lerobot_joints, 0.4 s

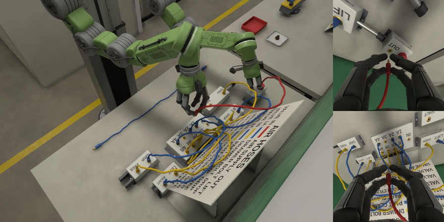R joints -12 35 50 44 108 153 49, 666 -104 294, 26 -6 -96, 27 96 1, 4, tips 18 -10 146, 18 10 146, -18 12 147, -18 -11 147. L joints 4 35 13 65 131 110 85, 712 301 123, 35 27 -90, -60 80 0, 4, tips 18 10 147, 18 -10 147, -18 -12 147, -18 11 147. Torso joints 756. Base. Camera 931 -476 939, -41 38 -83, 69 72 -1
{"right_j1.pos": -12.0, "right_j2.pos": 35.3, "right_j3.pos": 49.8, "right_j4.pos": 43.8, "right_j5.pos": 108.5, "right_j6.pos": 152.7, "right_j7.pos": 49.4, "right_grip.pos": 3, "right_thumb_x.pos": 18.4, "right_thumb_y.pos": -10.0, "right_thumb_z.pos": 146.2, "right_index_x.pos": 18.4, "right_index_y.pos": 9.9, "right_index_z.pos": 146.3, "right_middle_x.pos": -18.4, "right_middle_y.pos": 11.6, "right_middle_z.pos": 146.9, "right_ring_x.pos": -18.4, "right_ring_y.pos": -11.5, "right_ring_z.pos": 146.8, "left_j1.pos": 4.0, "left_j2.pos": 34.7, "left_j3.pos": 13.3, "left_j4.pos": 64.6, "left_j5.pos": 130.7, "left_j6.pos": 109.6, "left_j7.pos": 84.5, "left_grip.pos": 3, "left_thumb_x.pos": 18.3, "left_thumb_y.pos": 9.7, "left_thumb_z.pos": 146.6, "left_index_x.pos": 18.4, "left_index_y.pos": -10.1, "left_index_z.pos": 146.6, "left_middle_x.pos": -18.4, "left_middle_y.pos": -11.6, "left_middle_z.pos": 146.9, "left_ring_x.pos": -18.4, "left_ring_y.pos": 11.5, "left_ring_z.pos": 146.8, "t1.pos": 755.5, "forward.pos": 0.0, "left.pos": 0.0, "turn_left.pos": 0.0}

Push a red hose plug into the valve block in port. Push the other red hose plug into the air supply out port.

{"right_j1.pos": -22.5, "right_j2.pos": 22.2, "right_j3.pos": 57.3, "right_j4.pos": 48.8, "right_j5.pos": 103.9, "right_j6.pos": 150.0, "right_j7.pos": 64.3, "right_grip.pos": 3, "right_thumb_x.pos": 18.4, "right_thumb_y.pos": -10.0, "right_thumb_z.pos": 146.2, "right_index_x.pos": 18.4, "right_index_y.pos": 9.9, "right_index_z.pos": 146.3, "right_middle_x.pos": -18.4, "right_middle_y.pos": -23.4, "right_middle_z.pos": 124.9, "right_ring_x.pos": -18.4, "right_ring_y.pos": 23.4, "right_ring_z.pos": 125.0, "left_j1.pos": 3.9, "left_j2.pos": 35.4, "left_j3.pos": 12.2, "left_j4.pos": 65.0, "left_j5.pos": 130.6, "left_j6.pos": 109.8, "left_j7.pos": 84.4, "left_grip.pos": 3, "left_thumb_x.pos": 18.3, "left_thumb_y.pos": 9.7, "left_thumb_z.pos": 146.6, "left_index_x.pos": 18.4, "left_index_y.pos": -10.4, "left_index_z.pos": 146.6, "left_middle_x.pos": -18.4, "left_middle_y.pos": 24.4, "left_middle_z.pos": 123.9, "left_ring_x.pos": -18.4, "left_ring_y.pos": -23.5, "left_ring_z.pos": 124.8, "t1.pos": 754.3, "forward.pos": 0.0, "left.pos": 0.0, "turn_left.pos": 0.0}
